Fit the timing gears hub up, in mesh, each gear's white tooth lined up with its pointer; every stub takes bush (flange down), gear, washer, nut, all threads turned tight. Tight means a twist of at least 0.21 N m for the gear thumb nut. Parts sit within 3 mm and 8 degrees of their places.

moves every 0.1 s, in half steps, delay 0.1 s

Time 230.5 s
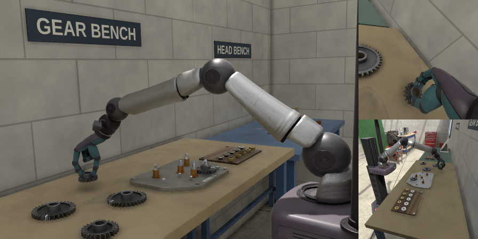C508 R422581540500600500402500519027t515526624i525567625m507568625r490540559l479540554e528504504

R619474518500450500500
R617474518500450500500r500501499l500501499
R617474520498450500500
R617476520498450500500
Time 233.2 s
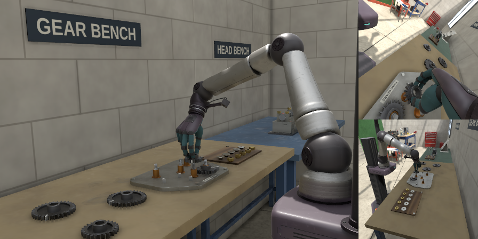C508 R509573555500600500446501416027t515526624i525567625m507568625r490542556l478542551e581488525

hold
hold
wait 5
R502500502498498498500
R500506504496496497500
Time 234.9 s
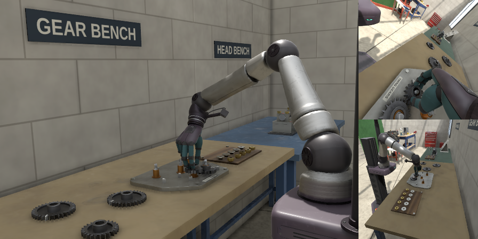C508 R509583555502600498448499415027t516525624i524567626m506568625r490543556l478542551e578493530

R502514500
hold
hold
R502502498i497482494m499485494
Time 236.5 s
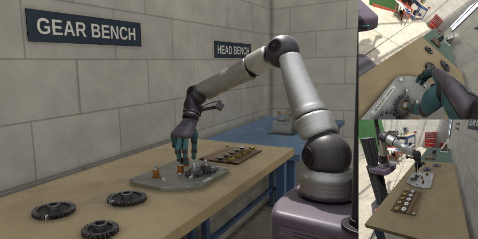C508 R503575547502600498451500413056t515511624i523582626m506582625r490540562l478540556e577489526

R425504380500482502500r500500502l500500502
R425506380500480502500r500500502
R425506380500480502500r500500502
R425506380500480502500r500500502l501500501
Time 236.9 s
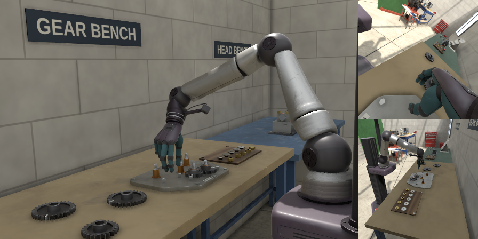C508 R490575527502600499461500408056t515511624i523582626m506582625r490540564l478540558e571488522

R425508380500480502500
R425508380500480502500l501499501
R425506380500480502500
R425506380500480502500
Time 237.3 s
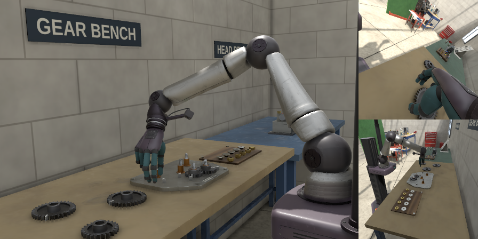C508 R477577507501600499472500404056t515511624i523582626m506582625r490540566l479539560e561490520

R425506380500480502500
R425506380500480502500
R425506382500480502500
R425506382500482502500
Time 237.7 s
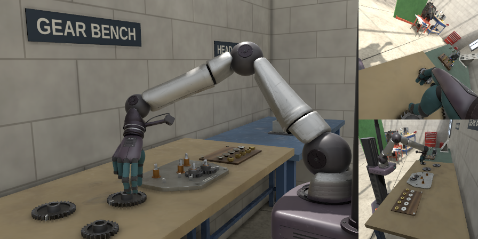C508 R464578487501600500483500401056t515511624i523582626m506582625r490540566l479539560e548494516

R428508384500484502500
R432510389500486502500
R442516404500488502500
R452524423
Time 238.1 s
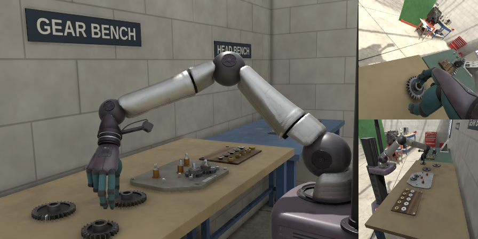C508 R451580468501600500493500400056t515511624i523582626m506582625r490540566l479539560e534500509

R470528449
R484526472
R495516491
hold
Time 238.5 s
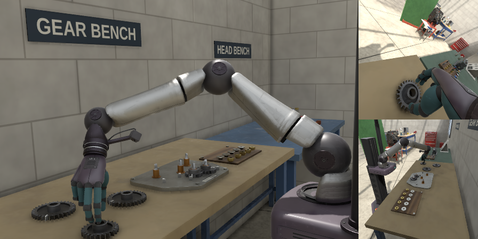C508 R446584460500600500495500400056t515511624i523582626m506582625r490540566l479539560e526506504

R502502500
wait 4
R504496502
hold
hold
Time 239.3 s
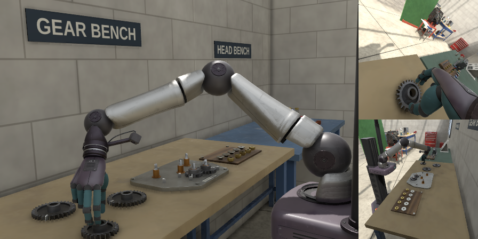C508 R446585460500600500495500400056t515511624i523582626m506582625r490540566l479539560e526507504

R504498502
hold
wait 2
R502510500t500505500i500495500m500495500
R502522500
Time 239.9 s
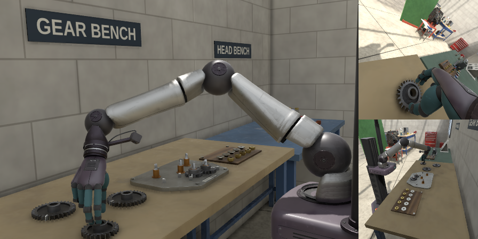C508 R446585460500600500495500400056t515511624i523582626m506582625r490540566l479539560e526506504

R504530500t500505500i500495500m500495500
R504526500t500504500i500494500m500495500
Rt500504500i500494500m500495500
Rt500504500i500494500m500495500
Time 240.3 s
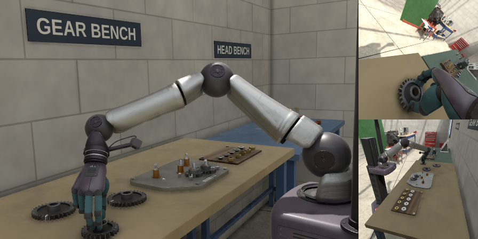C508 R446589460500600500495500400043t515517624i523575626m506576625r490540566l479539560e525508505

Rt500504500i500494500m500495500
Rt500504500i500494500m500495500
Rt500505500i500499499m500495500
Rt500502500m500495500
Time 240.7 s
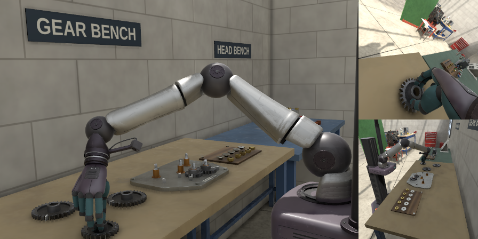C508 R446590460500600500495500400032t515522625i524569626m506569625r490540566l479539560e525508505

Rt501512497i499491498m500495498r500500499l500500499
Rt502523493i498484496m500490495r500500497l500500497
Rt502524493m500489495l501500497
R502496502r500500497
R504482503r500500497l501501497
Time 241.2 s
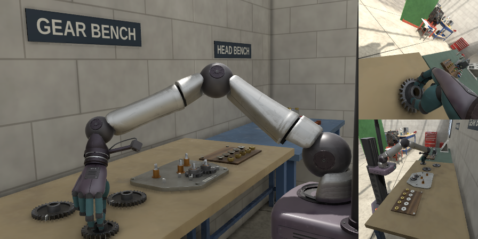C508 R446590460500600500495500400028t515524624i524567625m506567625r490540564l479539557e525508505

R507468511500504500500
R518454534500518502500t502525492i498485496m499489496r500500497l500500498e537460508
R531452559500534502500t503529490i498483495m499487495r500501497l500500498e561442519
R537458576500552502500t503532488i498482494m499486494l500500498e579432523
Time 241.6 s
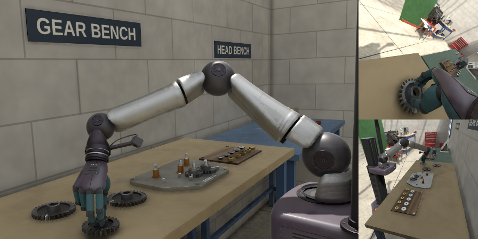C508 R447587461500600500492500400028t515524624i523567625m506567625r490540560l479540554e527506505

R540470578498564500500t504533488i498481494m500485494r500501498l500501498e583432518
R537480572498572500500r500501498
R536486568500574500500l500501499
R534486568500576500500
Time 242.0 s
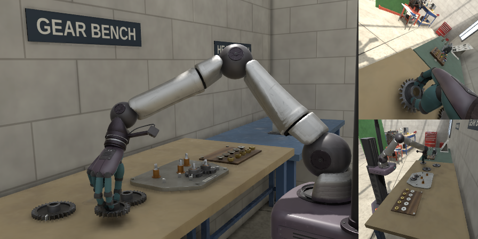C508 R453582474500600500460500408028t515524624i524567626m506567625r490541557l479540552e541494509

R534486568500574500500r499501499l500501499
R535486570500576500500
R535486570500576500500
R534486568500576500500
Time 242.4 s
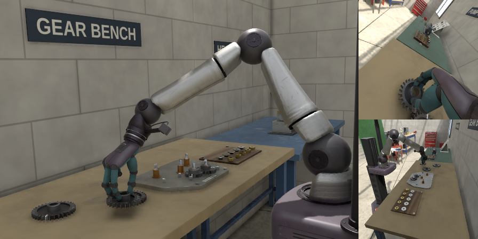C508 R458580485500600500425500434028t515524624i524567626m506567625r490542556l478541551e553485505

R534486568500574500500
R534486568502574500500
R534486568502574500500
R534486568502576500500
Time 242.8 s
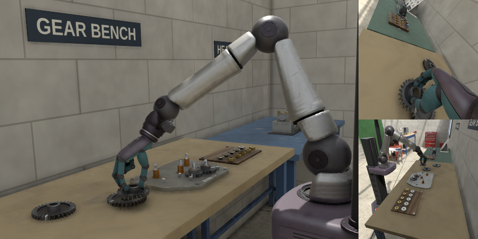C508 R463579497500600499404500472028t515524624i524567626m506567625r490542556l478542551e562478497

R534486568500576500500
R534486568500576500500
R534486568500576502500
R534486566502576502500
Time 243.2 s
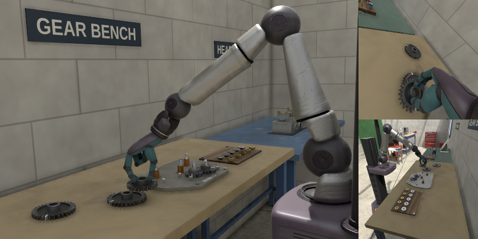C508 R469577508500600499401501516028t515524624i524567626m506567625r490542556l478542551e565474485

R534486566502574500500
R534484568502574500500
R535484570502576500500
R535484570502576500500
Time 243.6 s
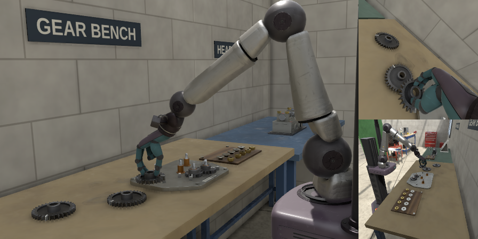C508 R474576519500600499417500556028t515524624i524567626m506567625r490542556l478542551e563473473

R533484571502576500500e452522435
R533486571502576500500
R532486569502576498500
R534486568500576498500
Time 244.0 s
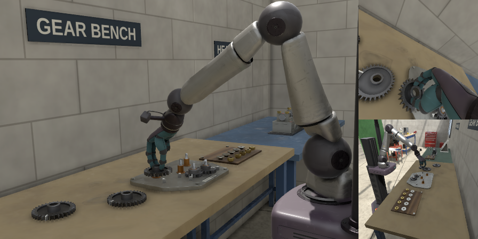C508 R480574531499600500449500586028t515524624i524567626m506567625r490542556l478542551e557476463

R534486568500576500500t505533488i497481494r500501500
R534486568500576500500
R534486568502576500500
R534486568502576498500
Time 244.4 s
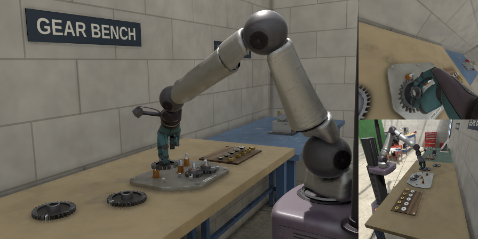C508 R485572542499600499490500600028t516524624i524567626m506567625r490543556l478542551e546482458

R534488564500572500500
R526492545500550500500
R515494524500528500500
hold
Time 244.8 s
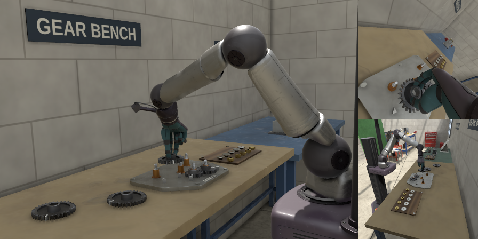C508 R490571553500600500530500595028t516524624i524567626m506566625r490543556l478542551e535489459

hold
hold
R516492530500522500500
R529490559500542500500
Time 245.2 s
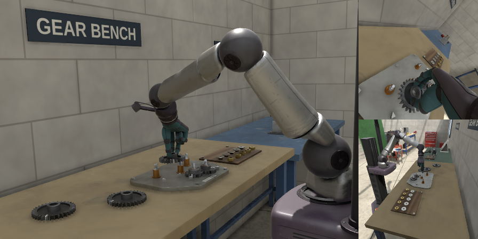C508 R490571554500600500535500594028t516524624i524567626m506566625r490543556l478542551e534490459

R540492578500546500500
R539498576500534500500
R531506555
R520510536
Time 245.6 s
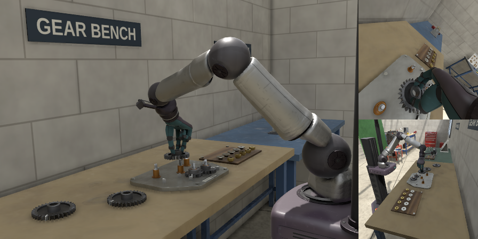C508 R495571564500600500554500584028t516524624i524567626m506566625r490543556l478542551e528495466

hold
R505504507
hold
hold
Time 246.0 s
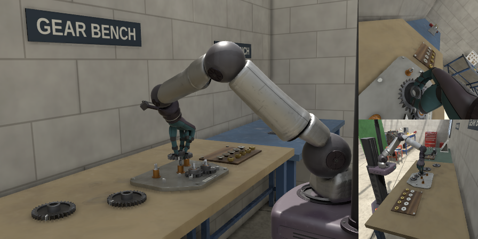C508 R497572568500600500556500583028t516524624i524567626m506566625r490543556l478542551e526496469

hold
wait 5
R504498500503496506500
R506504497505492511500
R508516497505492511500
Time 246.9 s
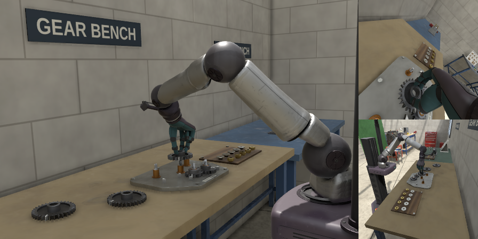C508 R497573569500600500556500583028t516524624i524567626m506566625r490543556l478542551e527496469

R506530497
R504540500502498502500
R502546500
R504542502
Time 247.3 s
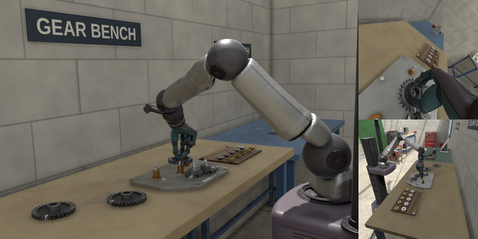C508 R498577568495600503553500585028t516524624i524567626m506566625r490543556l478542551e527495468

R504536500
R504528500
R502524500
R502516500
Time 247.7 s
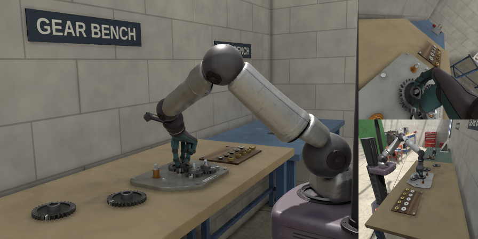C508 R498584568495600503553500585028t516524624i524567626m506566625r490543556l478542551e525498468

Rt502526491i497484495m500490496r500501499
Rt501524493i497485496m500491497
hold
hold
Rt501512497i499492498m500495498
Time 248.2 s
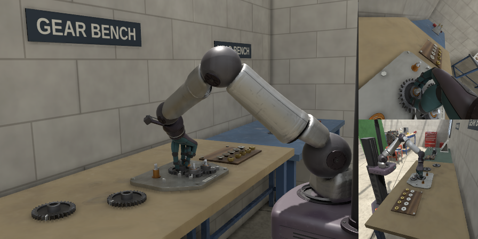C508 R498586568495600503553500585028t516524624i524567626m506567625r490543556l478542551e524499468

R502494500t501500500i501500500m500499500
R502480500t500498500i500502500m500502500
R502460500t500497500i500504500m500504500
R502438500500498500500t499491499i499511499m500510499r500499502l500499501
R500428496500494500500t499489500i500513499m500513500r500497504l501498505
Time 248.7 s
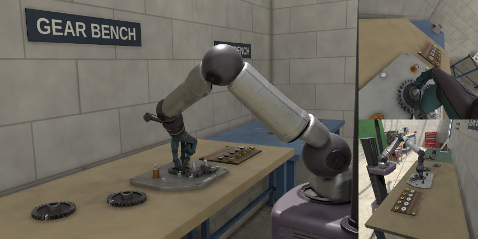C508 R498582568495600503553500585035t516520624i524571626m506570625r490543556l478542551e525498468

R487436479500486500500t499492500r500499504l500499504
R473454459500478498500t500497500i500504500r500498504l501498504
R454476437500468498500r500499506l501499504
R442496420500462496500l501500504
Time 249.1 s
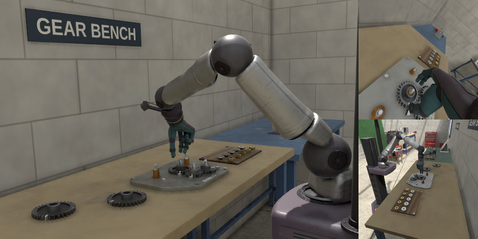C508 R495572564496600503546500589056t515511624i524582625m507582625r490541561l478539556e530493466

R437506411500456498500i500499500
R435512409500454498500r500500502
R435514409500454498500r500500501l500500501
R435516409500454498500
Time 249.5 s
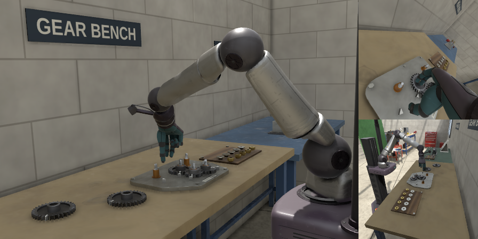C508 R484573550497600502522499598056t515511624i524582625m506582625r490540566l479539559e535490458

R432516407500454496500
R434514407500454498500
R432514407500454498500
R435514409500454498500
